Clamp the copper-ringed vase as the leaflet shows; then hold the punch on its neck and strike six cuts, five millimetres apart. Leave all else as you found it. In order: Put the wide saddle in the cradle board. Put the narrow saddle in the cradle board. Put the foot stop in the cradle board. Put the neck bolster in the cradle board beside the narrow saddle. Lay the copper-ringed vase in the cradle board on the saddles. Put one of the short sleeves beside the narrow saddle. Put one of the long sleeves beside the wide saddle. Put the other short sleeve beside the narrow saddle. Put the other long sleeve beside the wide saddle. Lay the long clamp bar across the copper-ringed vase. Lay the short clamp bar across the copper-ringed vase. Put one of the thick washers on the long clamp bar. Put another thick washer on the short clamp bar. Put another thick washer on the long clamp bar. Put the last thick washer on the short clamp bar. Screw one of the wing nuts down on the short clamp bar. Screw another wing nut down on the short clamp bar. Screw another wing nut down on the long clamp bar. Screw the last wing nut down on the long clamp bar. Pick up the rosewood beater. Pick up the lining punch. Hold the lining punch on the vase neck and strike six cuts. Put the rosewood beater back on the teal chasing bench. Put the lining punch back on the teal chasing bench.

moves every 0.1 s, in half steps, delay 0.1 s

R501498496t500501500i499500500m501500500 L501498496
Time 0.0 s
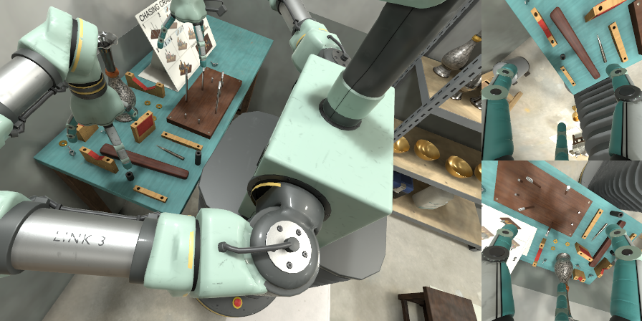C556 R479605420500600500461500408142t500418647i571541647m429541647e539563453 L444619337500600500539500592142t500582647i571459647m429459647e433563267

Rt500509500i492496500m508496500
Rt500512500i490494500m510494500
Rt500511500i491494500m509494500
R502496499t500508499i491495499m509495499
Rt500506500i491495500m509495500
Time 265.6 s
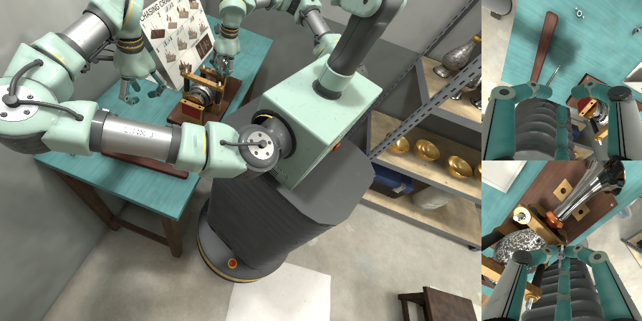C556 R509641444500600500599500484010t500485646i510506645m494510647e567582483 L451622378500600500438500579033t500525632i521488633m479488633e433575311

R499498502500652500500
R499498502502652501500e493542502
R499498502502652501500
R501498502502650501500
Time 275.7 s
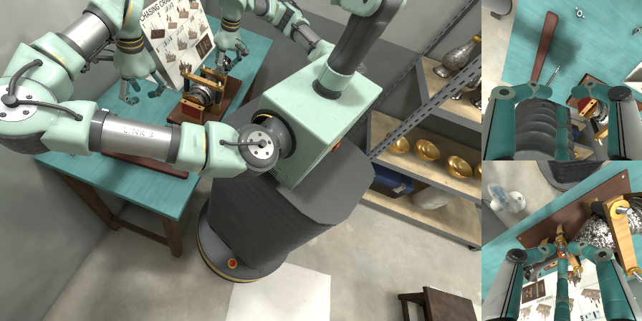C556 R508635444500600501402500478023t500479646i519509647m486510646e562599482 L451621377500600500438500579033t500525632i521488633m479488633e433575311

R501500502500368500500i500502500m497501500
R504498501500358500500
R502498499501356498500
R502496499500354500500
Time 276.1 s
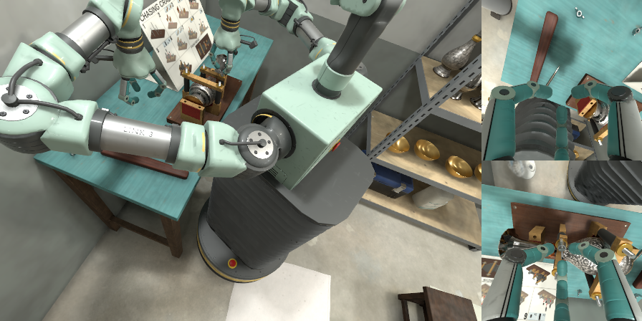C556 R508635444500600500443500418027t500478646i519511647m482511646e564593483 L451622378500600500438500579033t500525632i521488633m479488633e433575311

R502496499500354500500
R502498499500354500500
R502498501500354500500
R502498501500362500500
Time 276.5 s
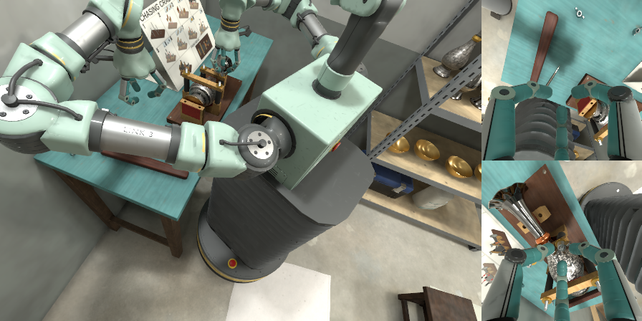C556 R508635444500600500524500403027t500478646i519511647m482511646e566586483 L451622378500600500438500579033t500525632i521488633m479488633e433575311

R504496501500402500500
R504498499500448500500
hold
R502498499500496500500
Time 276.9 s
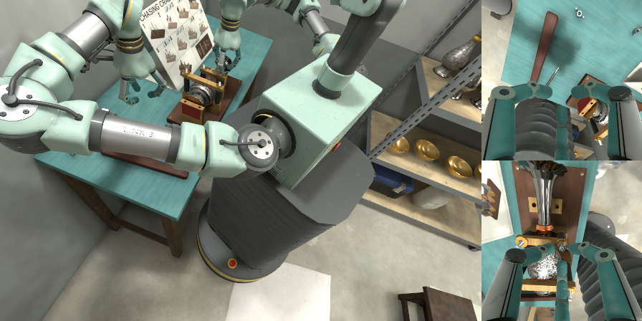C556 R508635444500600500570500429027t500478646i519511647m482511646e567582483 L451622378500600500438500579033t500525632i521488633m479488633e433575311

hold
hold
R502514499500488500500
R502528499500478500500
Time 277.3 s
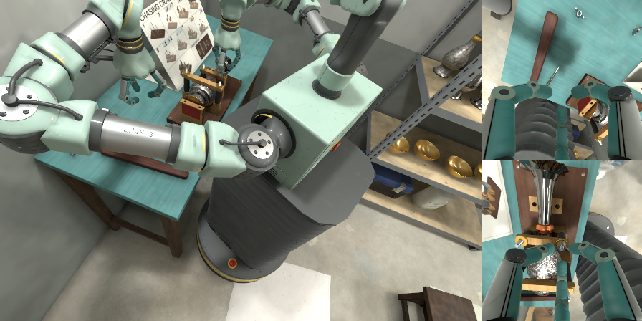C556 R508635444500600500571500430027t500478646i519511647m482511646e567582483 L451622378500600500438500579033t500525632i521488633m479488633e433575311

R502536499500478500500
R502530501t500503500i497498500m503498500
Rt500504500i496498500m503497500
R502506499t500504500i496498500m504497500e498518501
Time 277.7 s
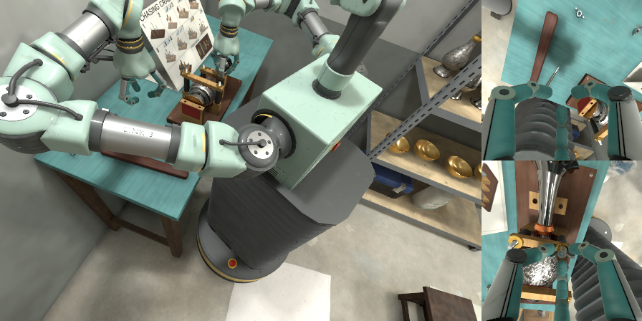C556 R508640444500600500578500438025t500480646i518510647m483511646e567584483 L451622378500600500438500579033t500525632i521488633m479488633e433575311

R502500499t500504500i496497500m504497500e499514502
R502498499500506500500t500504500i496497500m504498500e496508499
R502498499500522500500t500499500i495497500m504498500
R502498499500544500500i494498499m501500500
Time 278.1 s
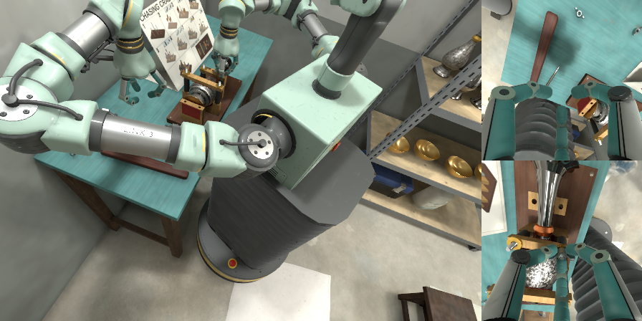C556 R508641445500600500577500436016t500484647i514507647m486508647e566586483 L451622378500600500438500579033t500525632i521488633m479488633e433575311

R502498499500564500500i494498499m500500499
R502498499500578500500i492498499m499500499
R501498498499584502500
R499498498499582502500i491499498
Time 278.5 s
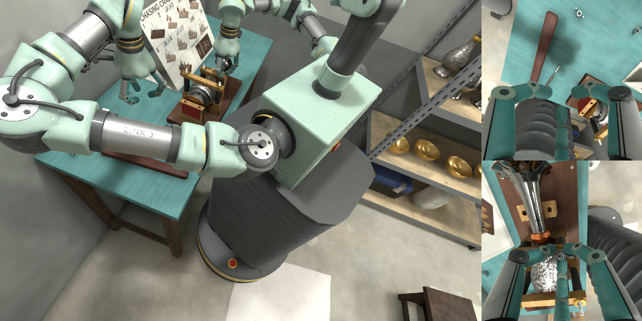C556 R508641445500600500550500413017t500482646i514503648m486509647e566588483 L451621378500600500438500579033t500525632i521488633m479488633e433575311

R499500496499558502500i489500498
R499498496500532500500t500505498i486500494m506496497
Rt500510496i480498490m513492493
Rt500513494i475496486m518489489
